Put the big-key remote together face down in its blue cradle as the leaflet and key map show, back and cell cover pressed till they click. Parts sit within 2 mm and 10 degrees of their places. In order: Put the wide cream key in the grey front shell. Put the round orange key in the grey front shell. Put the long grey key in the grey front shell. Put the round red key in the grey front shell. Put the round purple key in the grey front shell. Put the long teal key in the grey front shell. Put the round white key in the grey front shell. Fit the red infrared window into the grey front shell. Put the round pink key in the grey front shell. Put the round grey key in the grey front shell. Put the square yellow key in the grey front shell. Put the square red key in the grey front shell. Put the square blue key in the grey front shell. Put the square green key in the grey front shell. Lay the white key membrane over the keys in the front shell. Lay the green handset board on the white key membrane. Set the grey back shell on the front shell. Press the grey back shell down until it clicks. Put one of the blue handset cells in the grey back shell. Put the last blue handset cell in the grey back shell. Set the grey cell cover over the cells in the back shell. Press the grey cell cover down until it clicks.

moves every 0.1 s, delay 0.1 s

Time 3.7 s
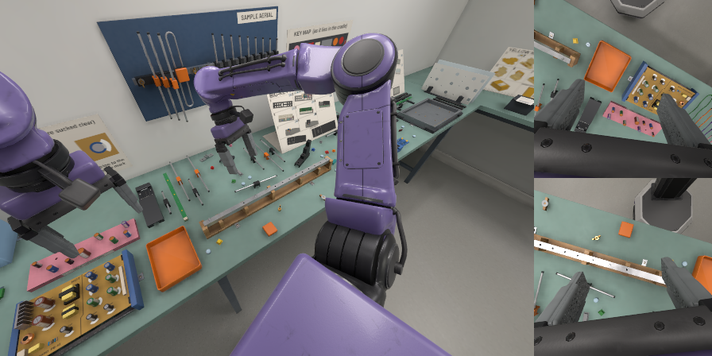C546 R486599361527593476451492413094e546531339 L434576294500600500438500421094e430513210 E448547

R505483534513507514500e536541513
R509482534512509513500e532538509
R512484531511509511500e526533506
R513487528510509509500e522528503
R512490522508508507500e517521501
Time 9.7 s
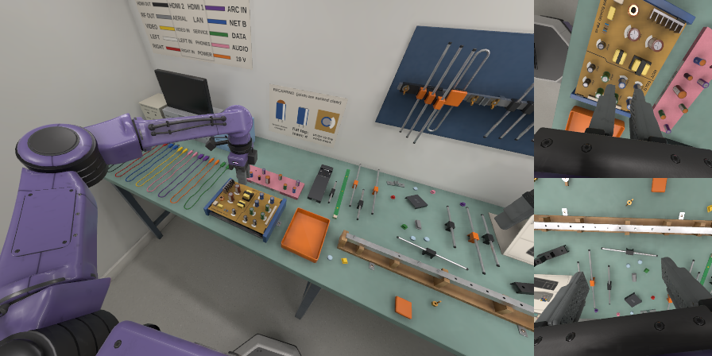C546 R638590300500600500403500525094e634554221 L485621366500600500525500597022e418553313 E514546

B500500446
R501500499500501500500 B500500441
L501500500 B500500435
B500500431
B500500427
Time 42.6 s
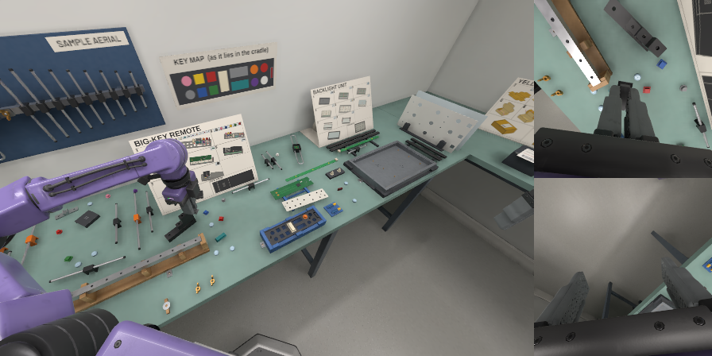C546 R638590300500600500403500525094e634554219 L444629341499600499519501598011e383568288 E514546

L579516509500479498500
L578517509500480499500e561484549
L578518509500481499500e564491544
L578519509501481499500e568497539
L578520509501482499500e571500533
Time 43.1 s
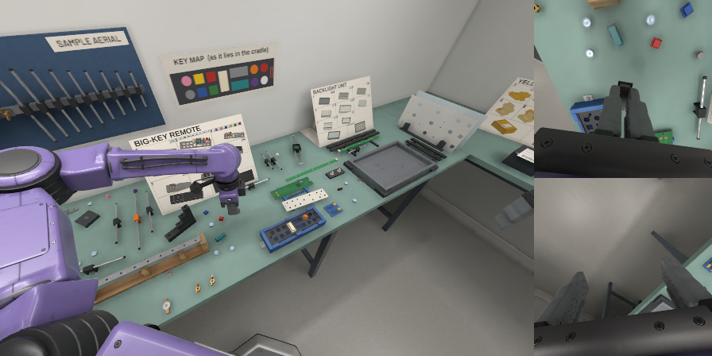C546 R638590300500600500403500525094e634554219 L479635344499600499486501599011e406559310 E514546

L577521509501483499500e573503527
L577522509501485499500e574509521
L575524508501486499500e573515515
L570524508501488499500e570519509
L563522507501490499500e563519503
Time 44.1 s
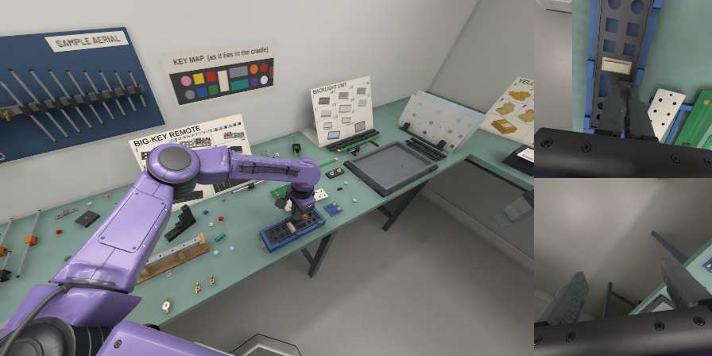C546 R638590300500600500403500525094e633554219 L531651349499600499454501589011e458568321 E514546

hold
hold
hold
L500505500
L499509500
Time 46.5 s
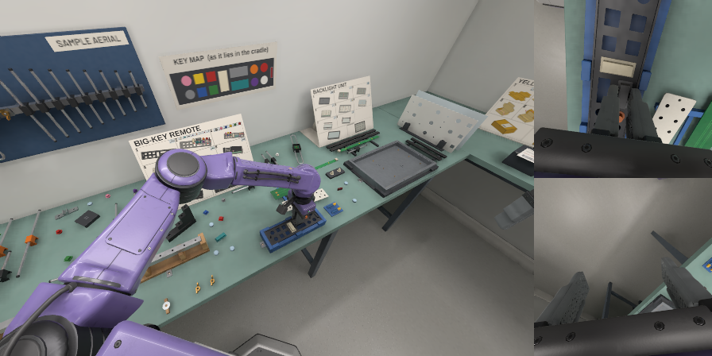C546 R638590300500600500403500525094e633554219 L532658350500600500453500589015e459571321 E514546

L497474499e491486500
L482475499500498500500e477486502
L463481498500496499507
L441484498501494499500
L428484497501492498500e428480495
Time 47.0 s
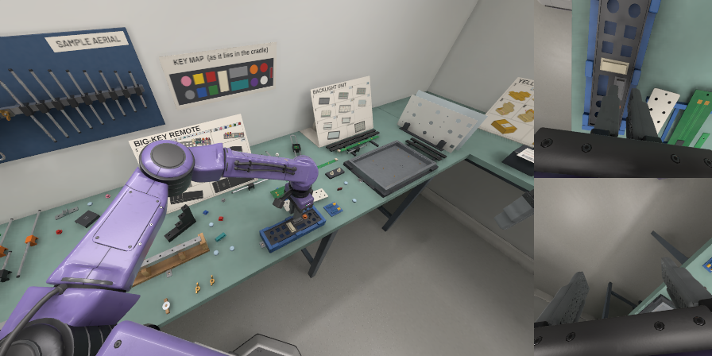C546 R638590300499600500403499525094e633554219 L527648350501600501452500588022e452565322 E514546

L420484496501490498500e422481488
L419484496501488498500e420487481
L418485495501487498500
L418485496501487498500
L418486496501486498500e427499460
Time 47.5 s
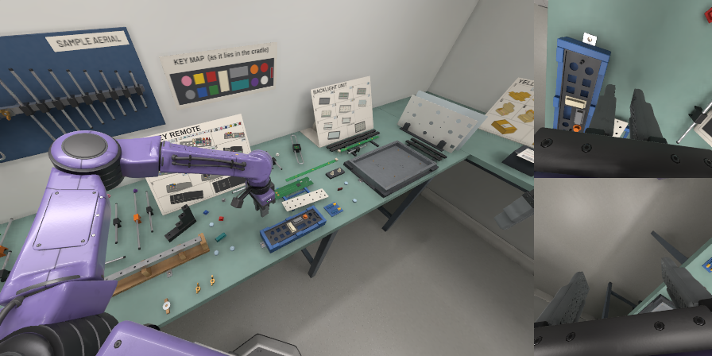C546 R638590300499600500403500525094e634554219 L496642349504600503440500580022e421558317 E514546

L418486496501485498500e430507454
L417486496502484498500e434515448
L417486496502484499500e437525442
L417487496502483499500e444532438
L417488496502483499500
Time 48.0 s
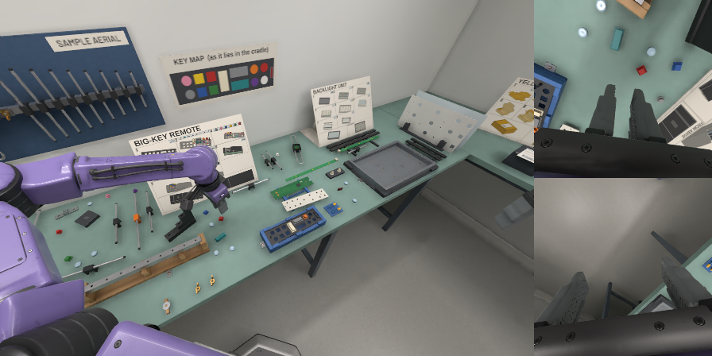C546 R638590300499600500403500525094e634554219 L465636348507600507426500567022e391561297 E514546

L417491497503482499500
L417495497503482499500
L416498497503481499500
L415500497503482499500
L415502497503482499500
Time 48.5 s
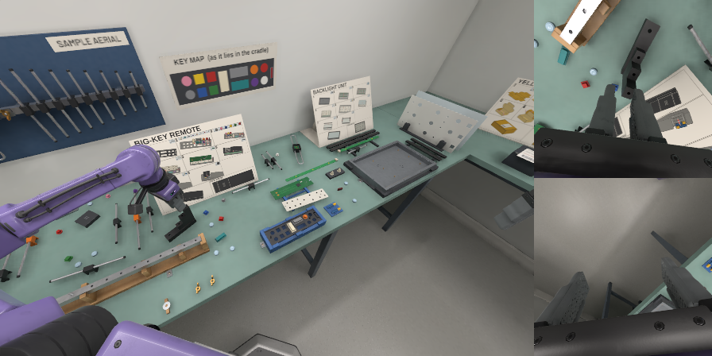C546 R638590300499600500403500525094e634554219 L428632346507599514410500545022e375579271 E514546

L414504496503482500500
L414508497504482500500
L415511496504482500500
L415514497504483500500e505522477
L415515496503483500500e505518484
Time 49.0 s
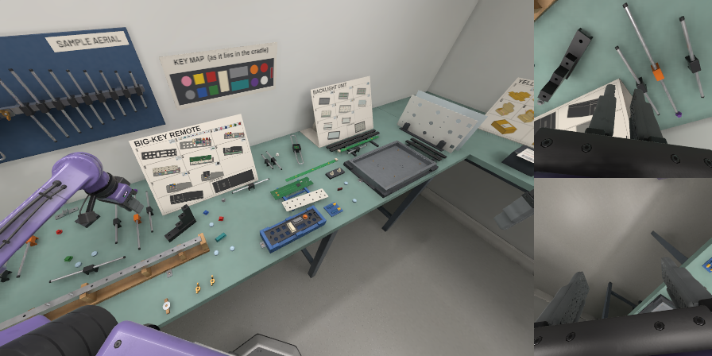C546 R638590300499600500403500525094e634554219 L393634345505598521402501521022e374592253 E514546

L415516497503484501500e504514491
L415516496503484501500e503509497
L416517496503485501500e502506501
L416517496503486501500e501503508
L416519496503487501500e499498515
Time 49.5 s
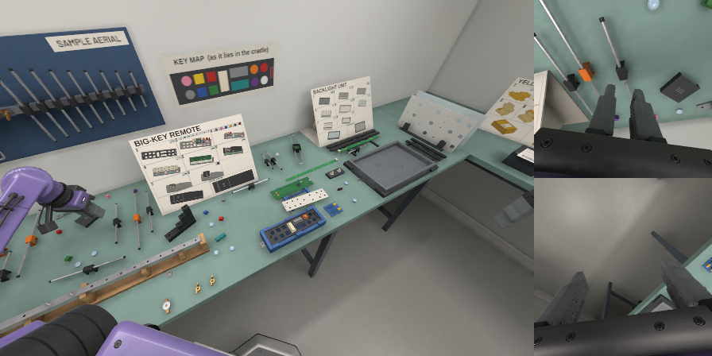C546 R638590300500600500403500525094e634554219 L358640344500597526400501498022e376598249 E514546

L417520496503488501500e498493521
L423521496502490501500e499489525
L432519497502492502500e498486531
L445515498501494502500e500485531
L458510498501495502500
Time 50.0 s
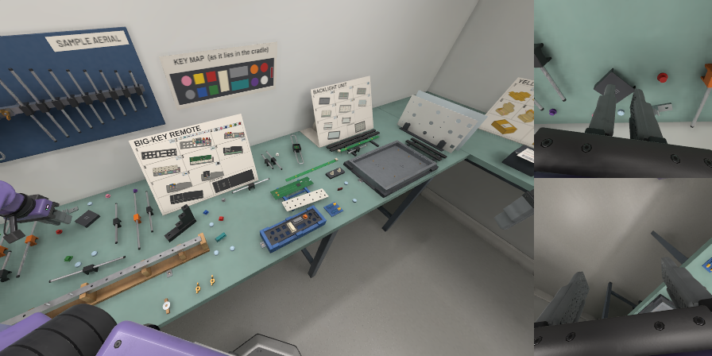C546 R638590300500600500403500525094e634554219 L326648343497596529402502482022e375595258 E514546

L473505498
L485501498
hold
hold
hold
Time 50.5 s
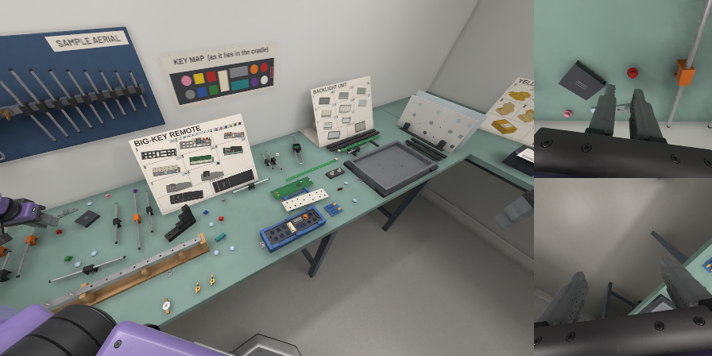C546 R638590300500600500403500525094e634554219 L315651343494595529402501478022e375591265 E514546

hold
L497504501500494500500
L494509503500487500500
L491515504500482500500
L491519504500481500500e501489515
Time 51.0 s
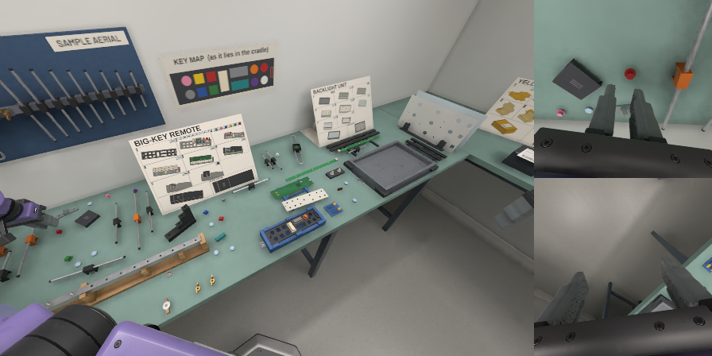C546 R638590300500600500403500525094e634554219 L314652343492595529404500473022e375590266 E514546

L492522502500485500500
L493523501500489501500
L496519500
L498514500
L500508500e501502504
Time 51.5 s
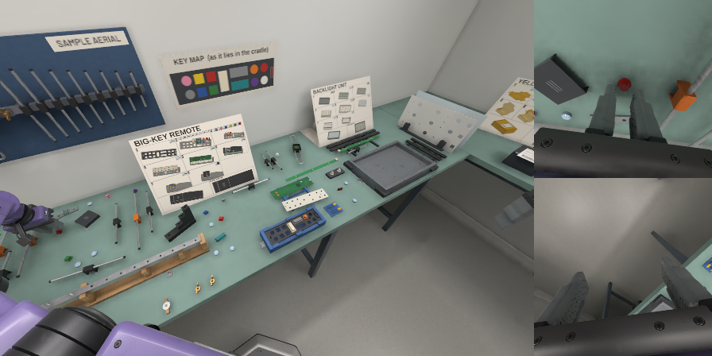C546 R638590300500600500403500525094e634554219 L311661344486595526411500454022e377589272 E514546

Le500499503
hold
hold
hold
hold
L500500500500500500487
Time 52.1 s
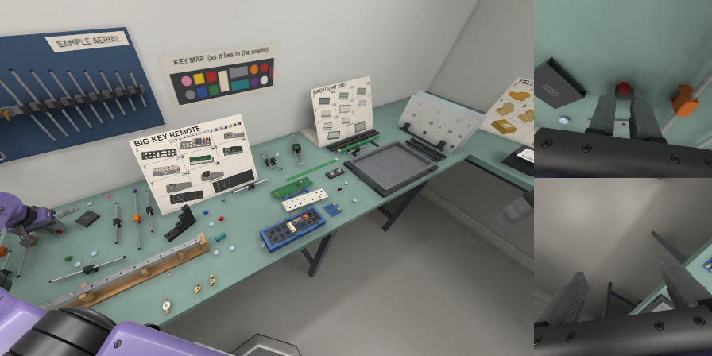C546 R638590300500600500403500525094e634554219 L311663344486595526411500454022e377589273 E514546

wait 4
L500500500500500500497
hold
hold
hold
L500491499
L500483498
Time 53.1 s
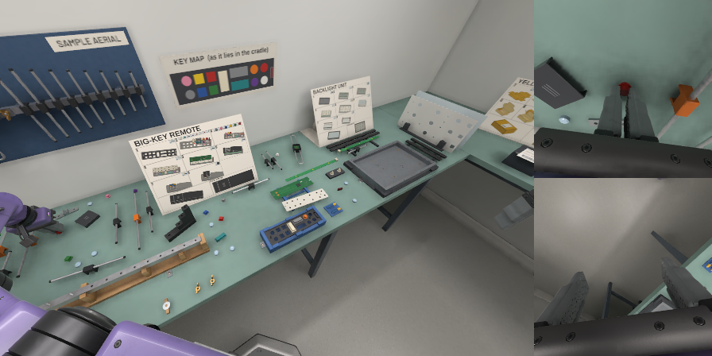C546 R638590300500600500403500525094e634554219 L311663344486595526411500454010e377589273 E514546

L501476498
L502475497
L502474496
L508475496500501499500
L524477499
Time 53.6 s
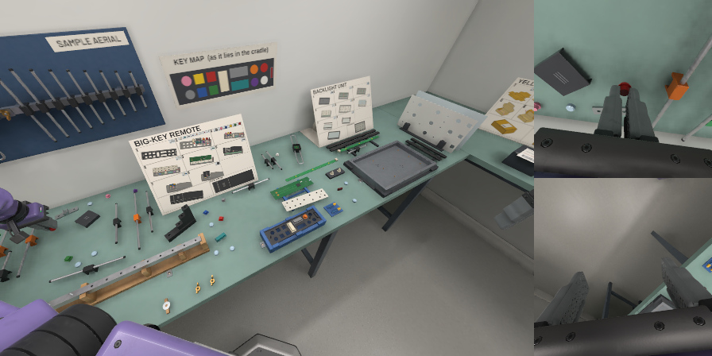C546 R638590300500600500403500525094e633554219 L311655343486595526411500454010e375585268 E514546

L542478502500502500500
L559476504500503501500e499520461
L569474505500504501500
L575474505500505500500
L578476506500506499500
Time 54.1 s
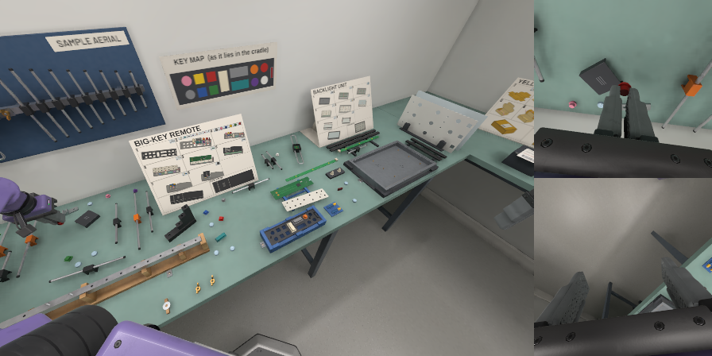C546 R638590300500600500403500525094e634554219 L329645344487595527410499457010e374591254 E514546

L579479506500507499500e501503485
L580482507500508499500e501502490
L581485507500508499500e500499497
L582485507500508499500e499496504
L582486507499509499500
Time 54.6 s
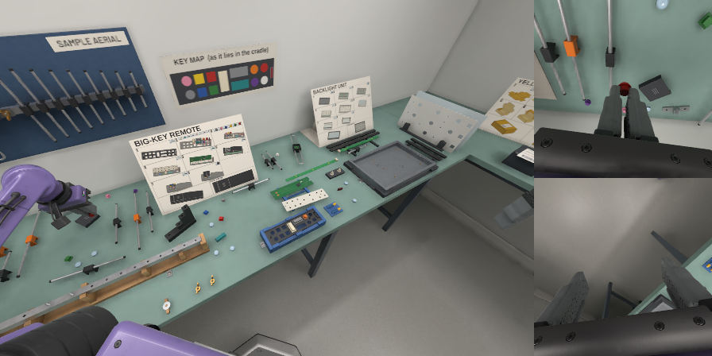C546 R638590300500600500403500525094e634554219 L361636346488595528406499465010e374593247 E514546

L582485507499509498500
L582486506499509498500
L582486506500509498500
L582487506500510499500
L583489506500510499500
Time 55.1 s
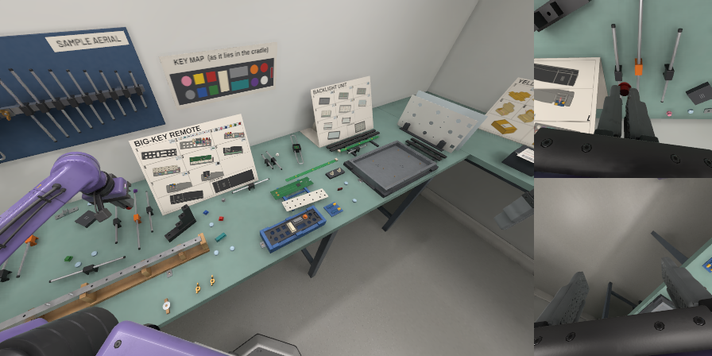C546 R638590300500600500403500525094e634554219 L390630348492595529403499475010e373588253 E514546

L583493506499510499500
L583497506499510499500
L583501506499510499500
L582505506500510499500
L582509506500510499500
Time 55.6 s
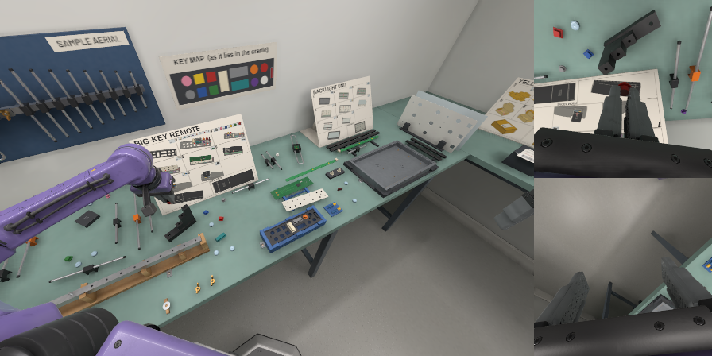C546 R638590300500600500403500525094e634554219 L427627351496596529401499490010e375577271 E514546

L581512505500510499500
L581513505500510499500
L581513505500510499500
L581513506500510499500e555478556
L581513506500509499500e560485552
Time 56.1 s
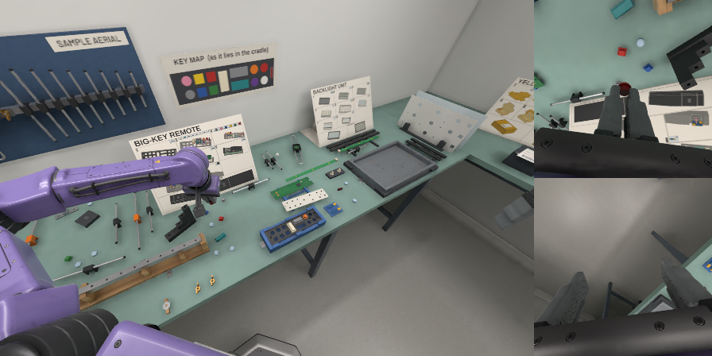C546 R638590300500600500403500525094e634554219 L458630353500595530400499503010e389564296 E514546

L581513506500509499500e564491547
L581513506500508499500e566495541
L581513506500508499500e568498535
L581514506500508499500e569503529
L580517506500508499500e572509524
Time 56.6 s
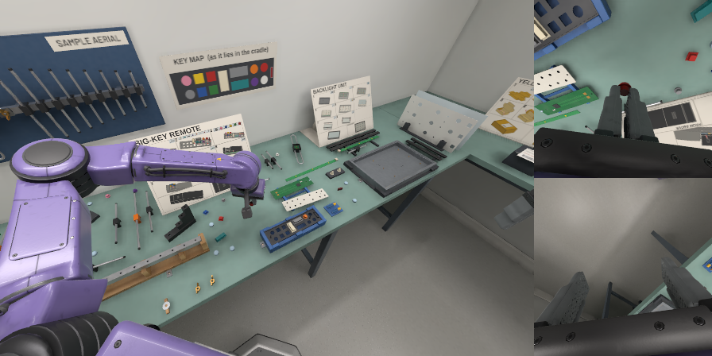C546 R638590300500600500403500525094e633554219 L491636355504596529401499515010e415559315 E514546

L579520506500507499500e572514518
L577524506500506499500e573519512
L574525506501505499500e570524506
L568524505501505499500
L559520505501504499500
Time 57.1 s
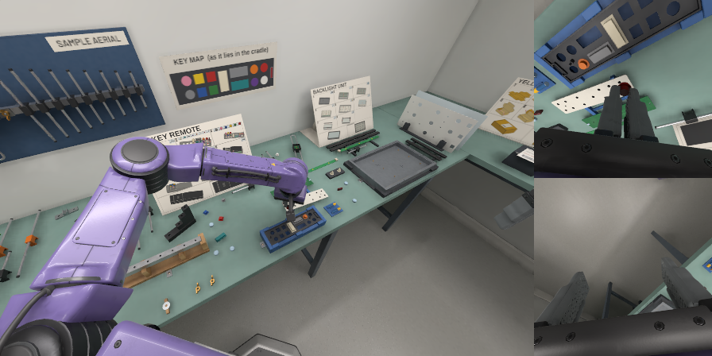C546 R638590300500600500403500525094e633554219 L524644357507596528403500525010e446565322 E514546

L546515504501503499500
L532510504
L517506503
hold
hold
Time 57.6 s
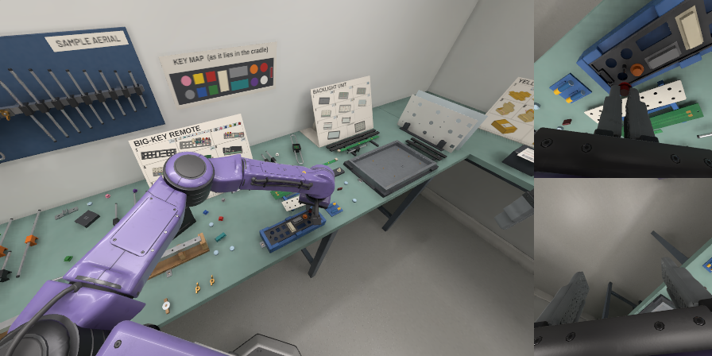C546 R638590300500600500403500525094e633554219 L545651358508596528404500529010e464572320 E514546

hold
L500499500
hold
hold
L500502500496501501500
L500504501491501503500
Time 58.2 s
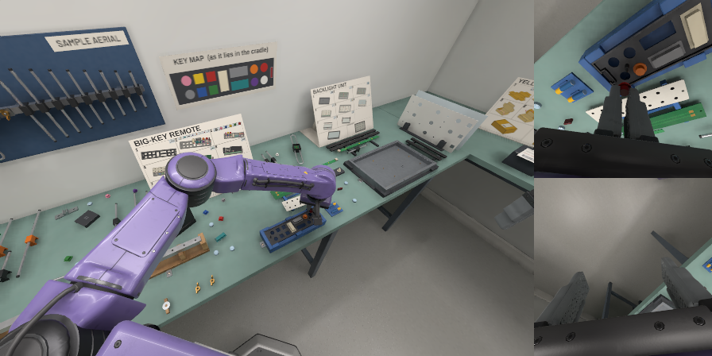C546 R638590300500600500403500525094e633554219 L546651358509596528404500529010e464572320 E514546

L500508501487500504500
L501510501485500505500e519520493
L501511501487500504500
L501510500490500503500
L500508500
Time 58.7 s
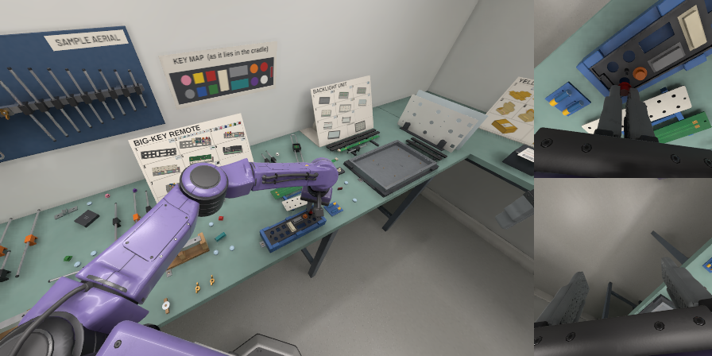C546 R638589300500600500403500525094e633554219 L546654359504599512405500530010e470578318 E514546

L499507500
L500504502
L500502503501500500500
L501501503507500498500
L500501501513500496500
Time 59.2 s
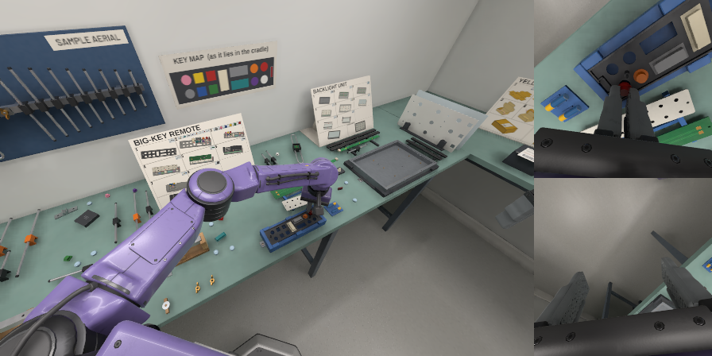C546 R638589300500600500403500525094e633554219 L546657359502600508405500530010e473580317 E514546

L499502499517500495500
Re501500500 L499502498516500495500e481488507
L499503498510500496500
hold
L500500499
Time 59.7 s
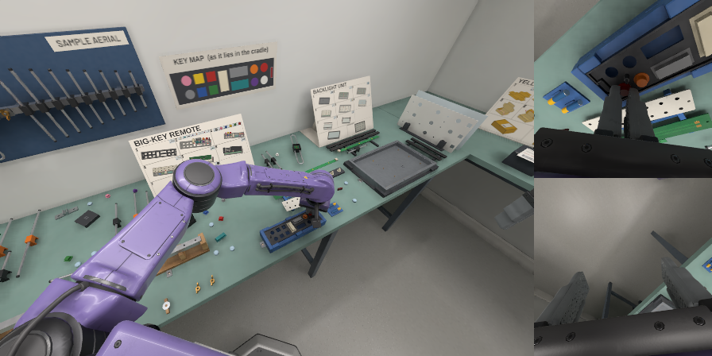C546 R638590300500600500403500525094e633555219 L546658359508596527404500530010e467576319 E514546

hold
hold
hold
L500500500500500500505
hold
hold
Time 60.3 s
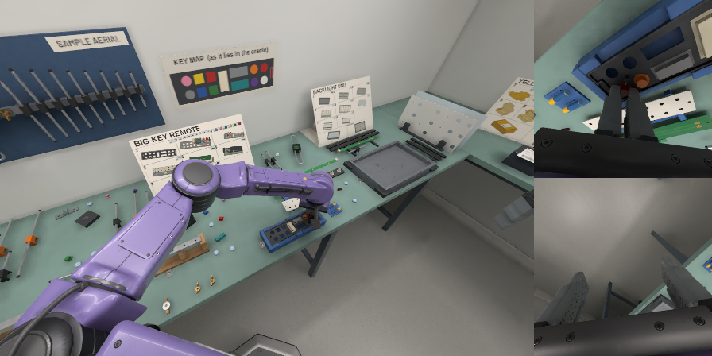C546 R638590300500600500403500525094e634555219 L546658359509596528405500530014e466576319 E514546

hold
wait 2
L500494500
L500487500
L500478500
L497473499
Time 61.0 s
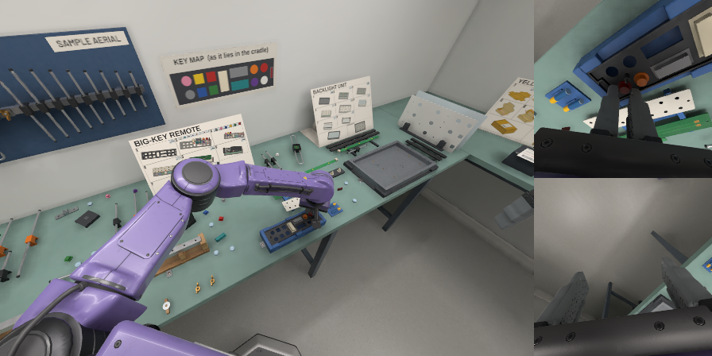C546 R638590300500600500403500525094e634555219 L546656359509596528405500530015e466575320 E514546

L483476492e480482505
L466480486501500500506e462479507
L447483478501499500500e445477507
L435482475e435474503
L427482473501498500500e428475497
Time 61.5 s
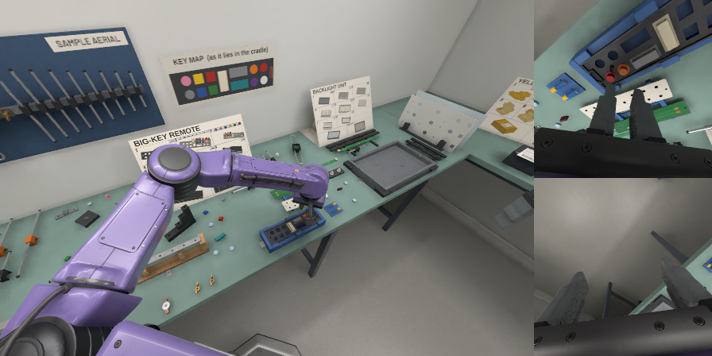C546 R638590300499600500403499525094e633555219 L537647355509595529404500530021e454567322 E514546

L424482474501498500500e426477490
L423483476501497500500e426483484
L423484479500497500500e424487477
L422484483500496500500e424494470
L421485486501497501500e423500462
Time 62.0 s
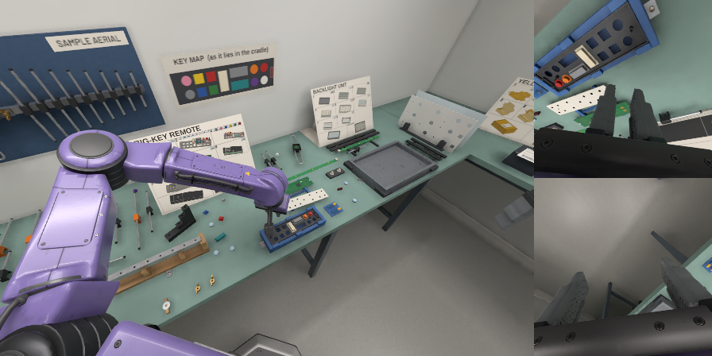C546 R638590300499600500403499525094e634555219 L507639345509595531404501527021e423558318 E514546

L420485489501496501500e424508454
L420484492501496501500e427516446
L420484496501496500500
L420484499502496500500
L420484503502496500500
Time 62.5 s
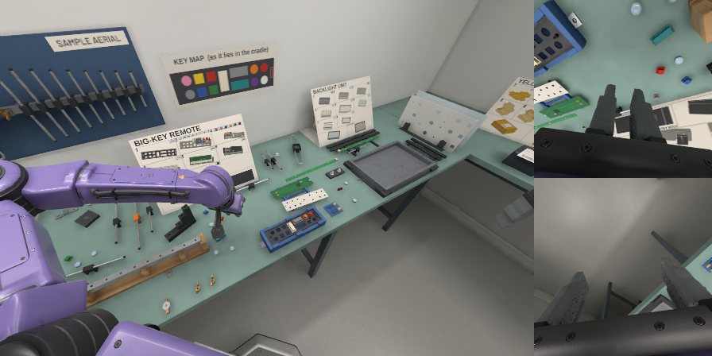C546 R638590300499600500403499525094e634555219 L477633342508594533402501522021e392562298 E514546

L420484506502496501500
L421484511502496501500
L421484515502496501500
L422484519502496501500
L422484523502496501500
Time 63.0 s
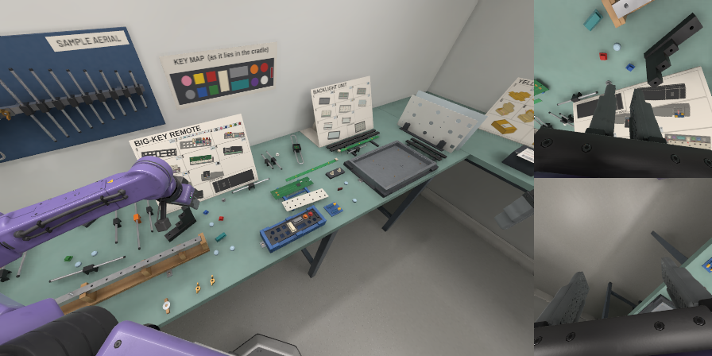C546 R638590300499600500403500525094e634555219 L445626344507593537401501517021e375579270 E514546

L422484526501496501500
L423484529501496500500
L425484533502496500500
L427484536502496501500
L429484539502496501500
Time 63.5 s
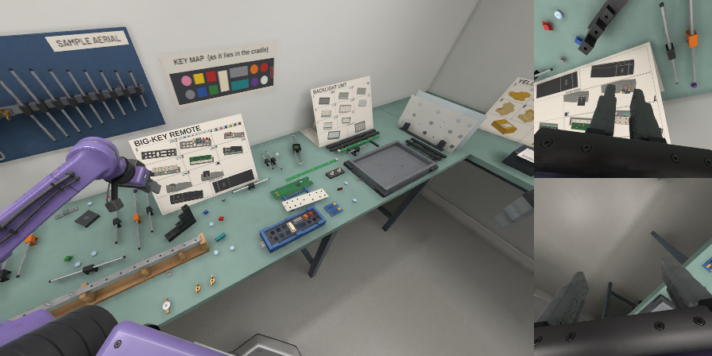C546 R638590300500600500403500525094e634555219 L410618356506592539401501512021e373587260 E514546

L430484542502496501500
L433489544
L436499544502497501500
L446522540
L455545534502498501500
